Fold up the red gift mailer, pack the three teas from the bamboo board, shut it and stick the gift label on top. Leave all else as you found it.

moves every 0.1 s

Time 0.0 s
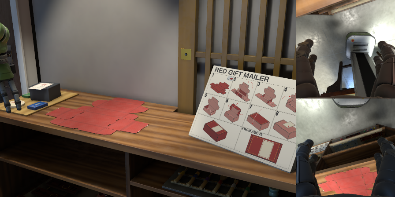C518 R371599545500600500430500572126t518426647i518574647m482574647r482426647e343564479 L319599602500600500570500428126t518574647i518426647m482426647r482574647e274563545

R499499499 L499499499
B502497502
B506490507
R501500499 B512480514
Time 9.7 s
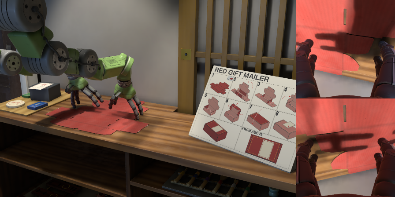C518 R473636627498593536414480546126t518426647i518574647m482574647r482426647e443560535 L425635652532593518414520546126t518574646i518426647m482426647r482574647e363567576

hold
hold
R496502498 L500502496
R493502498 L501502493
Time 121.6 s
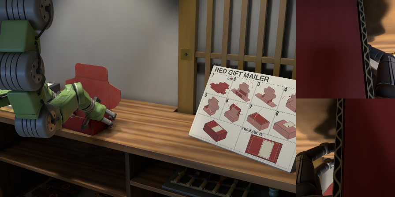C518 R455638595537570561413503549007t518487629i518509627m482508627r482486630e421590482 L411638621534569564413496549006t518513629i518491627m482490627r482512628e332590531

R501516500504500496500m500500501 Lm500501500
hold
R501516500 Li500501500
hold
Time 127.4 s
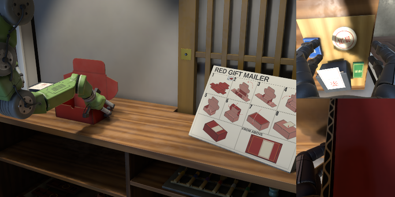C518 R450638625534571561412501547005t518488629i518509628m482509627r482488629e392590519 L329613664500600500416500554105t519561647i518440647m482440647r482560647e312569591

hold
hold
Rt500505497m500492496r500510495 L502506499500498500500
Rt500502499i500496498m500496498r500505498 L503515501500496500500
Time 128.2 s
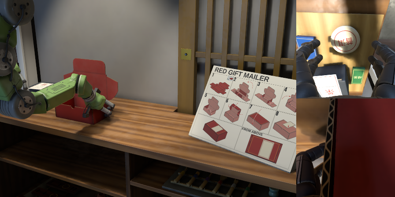C518 R450638625534571561412501547009t518486629i518511628m482511628r482486630e391590519 L331623665500600500412500547105t519561647i518440647m482440647r482560647e312573592

R500486499t500499500i500501500m500501500r500499500 L502515500
R500472499t500493500i500508500m500508501r500493500 L501514500500499500500
R499463499t500488501i500513501m500514502r500490501 L500513499500499500500
R500461497499500501500t500491501i500511502m500513502r500492501 L499513499
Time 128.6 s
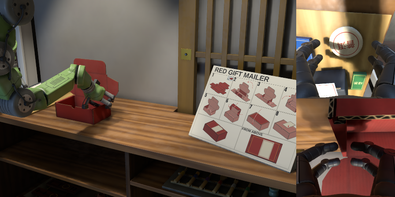C518 R450626625534571562412501547026t518477630i518519629m482520629r482479630e391589519 L331629666500600500411500545105t519561647i518440647m482440647r482560647e313576592

R504466491495499504500t500496501m500507502 L499512499
R508475484490499507500 L500511499
R513486475484499510500 L501509499
R517496467480499513500 L500507499
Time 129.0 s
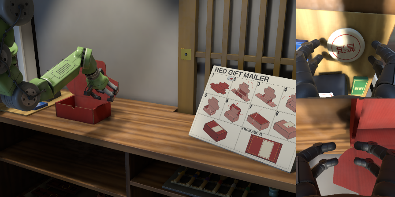C518 R454617616524584549411499546032t518475630i518523630m482524630r482477630e394585524 L331634666500600500411500545105t519561647i518440647m482440647r482560647e312578591

R518500463478498515500 L500506499
R518501462476498516500 L500507499
R519500462476498516500 L500507499
R518500464477498514500 L499506499t500496500i500503500m500502500r500497500
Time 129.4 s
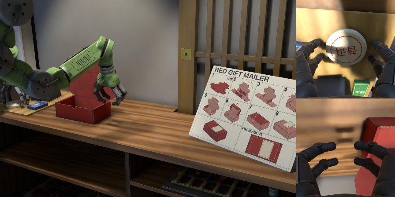C518 R461618600502598519411494545032t518476630i518523630m482524631r482477630e405578535 L331637666500600500411500545104t519560647i518440647m482440647r482560647e312579591

R512500476485499509500 L499503499t500491500i500508500m500508500r500491500
Lt500488500i500512500m500512500r500488500
Lt500491500i500512500m500512500r500488500
Lt500495500i500512496m500512497r500488496
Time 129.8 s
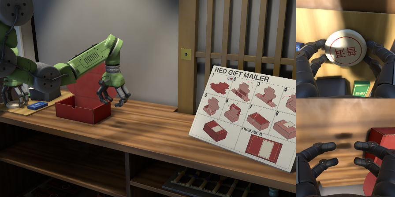C518 R463618596497599510411493545032t518476630i518523630m482524631r482477630e410574538 L331638666500600500411500545081t519549647i518452646m482452647r482548646e312579591

Lt500496500i500506499m500508496r500495500
Lt500506500i500502501m500501501
Lt500500501i500509502m500508502r500488502
Lt500493500i500518500m500516501r500480499
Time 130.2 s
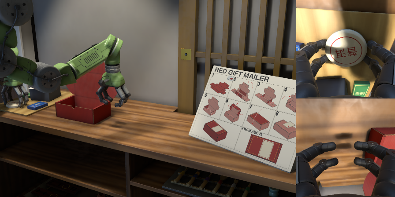C518 R463618596497599510411493545032t518476630i518523630m482524631r482477630e410574539 L331638666500600500411500545081t519551647i518454646m482455646r482548646e312579591

Lt500487500i500523498m500523498r500475498
hold
Lt500490500
Lm500520498
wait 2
L500487499
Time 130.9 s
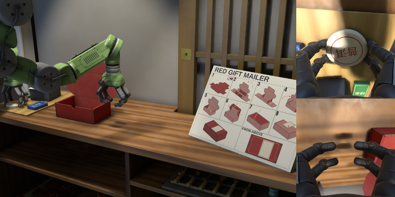C518 R463618596497599510411493545032t518476630i518523630m482524631r482477630e410574539 L331637665500600500411500545077t519549647i518455647m482456647r482548646e312579591

L500474499
L499464499
L500460499
L504459498
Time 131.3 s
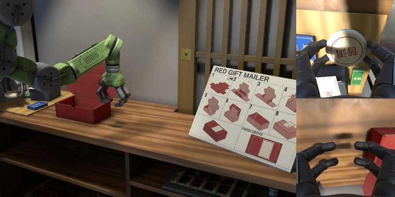C518 R463618596497599510411493545032t518476630i518523630m482524631r482477630e410574539 L332622665500600501411500545077t519549647i518455647m482457647r482548646e312574591

L511462495
L526475488
L541490482
L548499479
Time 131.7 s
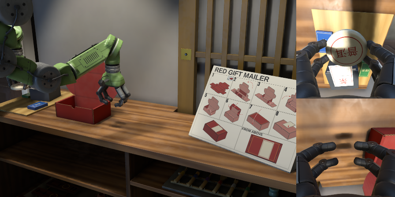C518 R463618596497600510411493545032t518476630i518523630m482524631r482477630e410574539 L345613660500600501411499545077t519549647i518455647m482457647r482548646e315568591

L550501478
L551501477e514500499
L551501477
L551501478500500499500
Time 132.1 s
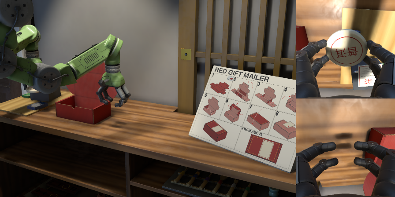C518 R463618596497599510411493545032t518476630i518523630m482524631r482477630e410574539 L367614651499600500411499545077t519549647i518455647m482457647r482548646e321567590

L551501478
L551502478
L551501478
L551501478
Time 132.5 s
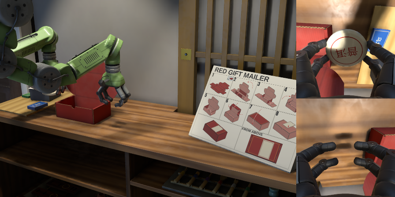C518 R463618596497599510411493545032t518476630i518523630m482524631r482477630e410574539 L389615641499600500411499545077t519549647i518455647m482457647r482548646e330565591

L551501478
L551501478
L551501478
L551501478
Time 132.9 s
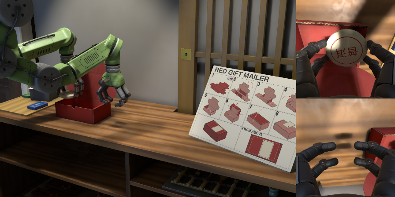C518 R463618596497599510411493545032t518476630i518523630m482524631r482477630e410574539 L411616632499600500411499545077t519549647i518455647m482457647r482548646e344562593

L547500480
L529499487
L510499495
hold
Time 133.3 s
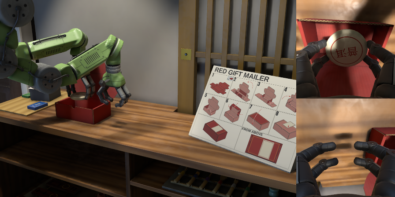C518 R463619596497599510411493545032t518476630i518523630m482524631r482477630e410574539 L422616627499600500411499545077t519549647i518455647m482457647r482548646e353558593

hold
hold
hold
L499499501
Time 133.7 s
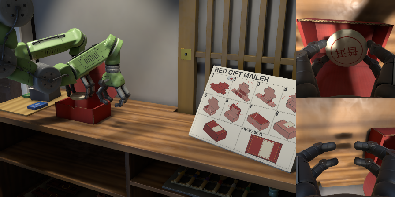C518 R463619596497599510411493545032t518476630i518523630m482524631r482477630e410574539 L422616628500600500411500545077t519549647i518455647m482457647r482548646e353559593

hold
hold
hold
L500515501500501500500
L502530503
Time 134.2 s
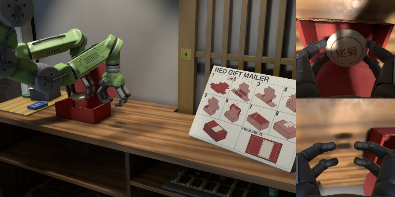C518 R463618596497599510411493545032t518476630i518523630m482524631r482477630e410574539 L422619628500600500411500545077t519549647i518455647m482457647r482548646e353559594

L503536503500502500500
L504534503
L503531502501502499500
L501525502
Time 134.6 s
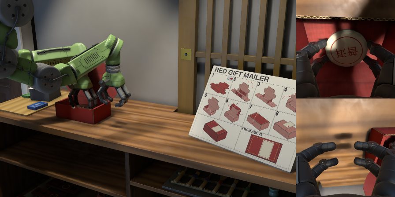C518 R463619596497599510411493545032t518476630i518523630m482524631r482477630e410574539 L424634630499600500412499548077t519549647i518455647m482457647r482548646e356564595

L499518501
L498512500t500492500i500516499m500515499r500481499
L499505499t500497500i500505500m500505500r500494500
Lt500501500i500499500m500499500r500501500
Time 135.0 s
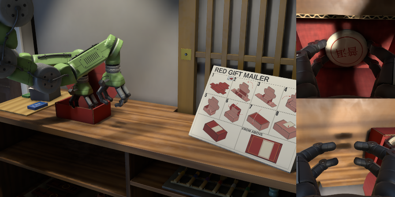C518 R463618596497599510411493545032t518476630i518523630m482524631r482477630e410574539 L424639630500600501412499548078t519549647i518455647m482456647r482548646e356566595

L499501500t500501500i500499500m500499500r500501500
Lt500502500i500498500m500498500r500501500
Lt500502500i500498500m500498500r500502500
Lt500505500i500493500m500493500r500505500
Lt500503500i500491500m500491500r500504500
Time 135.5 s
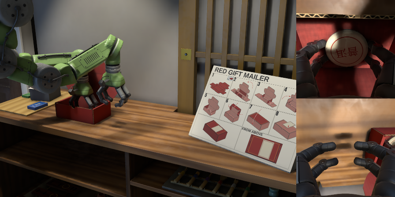C518 R463619596497599510411493545032t518476630i518523630m482524631r482477630e410574539 L424639630500600501412500548084t519553647i518452646m482453647r482552646e356566595

Lt500501500i500491500m500490500r500502500
Li500493500m500493500
Lm500495500
Lm500499500
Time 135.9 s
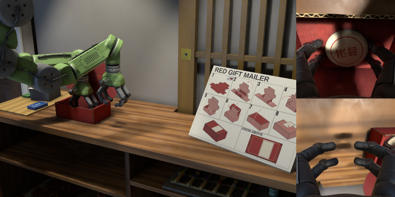C518 R463619596497599510411493545032t518476630i518523630m482524631r482477630e410574539 L424639630500600500412500548093t519554647i518444647m482444647r482554646e356566595

Lt500499499m500503500
hold
Li500499500
L498496499
L498479497i500500499m500501500
L497460495i500502500
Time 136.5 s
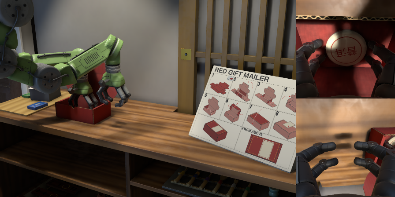C518 R463619596497599510411493545032t518476630i518523630m482524631r482477630e410574539 L424636630500600501412500548093t519553646i518444647m482446647r482554646e355565595

L496451494
L492452496t500498500i500503500m500502500r500497500
L480462504t500496500i500505500m500505500r500494500
L464475513i500505500
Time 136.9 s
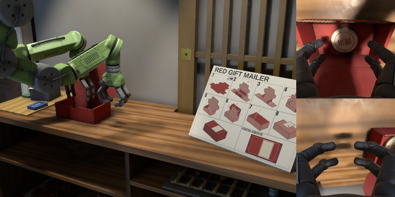C518 R463618596497599510411493545032t518476630i518523630m482524631r482477630e410574539 L420617629501600501412500548088t519551646i518447646m482448647r482552646e351560593

L450487522i500506500m500505500r500494500
L441494527499501501500t500498500i500505500m500505500
L437498529i500504500
L436498529t500497500m500502500
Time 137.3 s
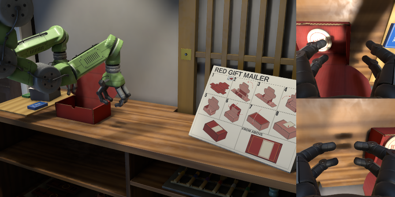C518 R463618596497599510411493545032t518476630i518523630m482524631r482477630e410574539 L397614639501600500413501549079t519548646i518453646m482454647r482546646e336562593

L436497528t500500501i500503500m500503500r500497500
L437497528t500495501i500511500m500510500r500490500e473507499
Re501501501 L437498529500501501500t499500500i500502500m500502500r500498500e477508500
Re500499501 L441498527t500499500i500497500m500497500r500503500e481506501
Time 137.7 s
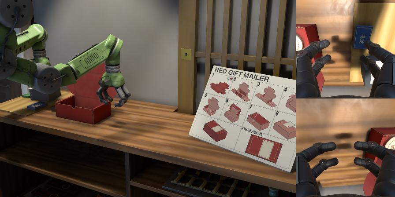C518 R463619596497599510411493545032t518476630i518523630m482524631r482477630e410574539 L371613652501600500413501549069t519545647i518460646m482460647r482540646e323565592

L462498517
hold
Li500499500r500501500
L500500499
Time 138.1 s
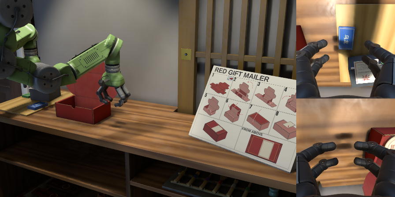C518 R463618596497599510411493545032t518476630i518523630m482524631r482477630e410574539 L361613656500600500413500550075t519546647i518455646m482455647r482545646e321566592

hold
Lt500504501i500496501m500496501r500504501
Lt500511502i500486502m500487502r500514502
Lt500522501i500478501m500482501r500523501
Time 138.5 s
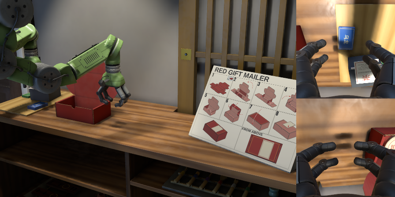C518 R463618596497599510411493545032t518476630i518523630m482524631r482477630e410574539 L361613656500600500413500550085t519551648i518450648m482450648r482550648e321566592

Lt500521499i500477499m500477499r500523499
L499499499t500515498m500483498
hold
Li500497499r500503499
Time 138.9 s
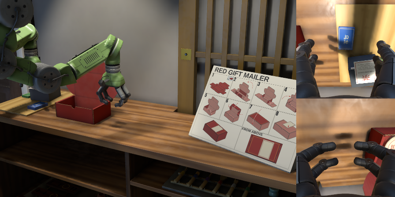C518 R463618596497599510411493545032t518476630i518523630m482524631r482477630e410574539 L361613656500600500413500550126t519572647i518427647m482427647r482573647e320566592

Lt500502500
Re500494500 L499500500t500495500i500502500m500503500r500497500
L499503500t500487500i500509500m500508500r500491500
L500507499500501500500t500489499i500512500m500512500r500488500
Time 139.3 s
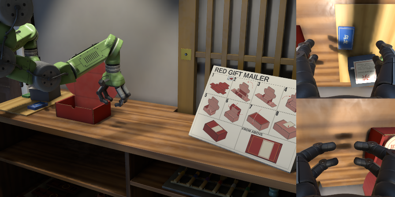C518 R463618596497599510411493545032t518476630i518523630m482524631r482477630e410572538 L361613656500600500413500550121t519567647i518430647m482430647r482569647e320565592

L500509499t500491500i500511500m500511500r500489500
L499508499t500494500i500511500m500511500r500489500
L499508499501501500500i500511500m500511500r500489500
L499508499t500495500i500511500m500511500r500489500
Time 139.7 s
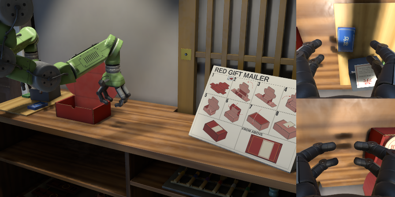C518 R463619596497599510411493545032t518476630i518523630m482524631r482477630e410572538 L361617656500600500414499551096t519557647i518445647m482445647r482555647e320567591

L500508499500501500500t500494500i500510500m500510500r500491500
L500508500500501500500t500493500i500504500m500504500r500496500
L499509500t500492500i500503500m500503500r500497500
L500508500500501499500t500502500i500504500m500504500r500496500
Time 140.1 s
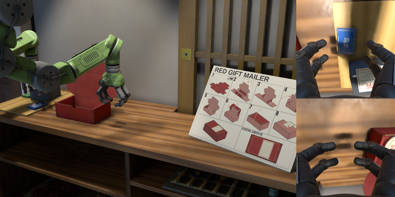C518 R463618596497599510411493545032t518476630i518523630m482524631r482477630e410572538 L361621656499600500415499552080t519549647i518453647m482453647r482547647e320569591

L499508499t500498500i500513499m500512499r500487499
L499507499i500501500m500501500r500499500
L500507500501501500500t500495500i500502500m500502500r500498500
L500507500t500497499i500494500m500495500r500506500
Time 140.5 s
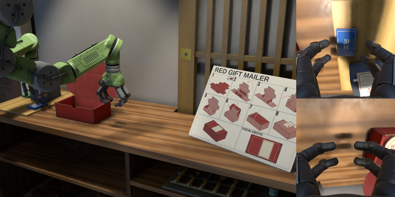C518 R463618596497599510411493545032t518476630i518523630m482524631r482477630e410572538 L361625656500600500415500553072t519547647i518458647m482458647r482542647e320571591

L500507500
L500506501
L500506501m500498500
L500506501
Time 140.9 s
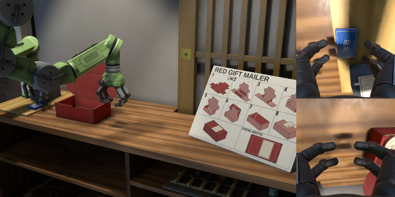C518 R463618596497599510411493545032t518476630i518523630m482524631r482477630e410572538 L362628657500600501416500554074t519545646i518455646m482455647r482545646e320572592

L499506501
L499506501
L500506501500500500500
L500506500
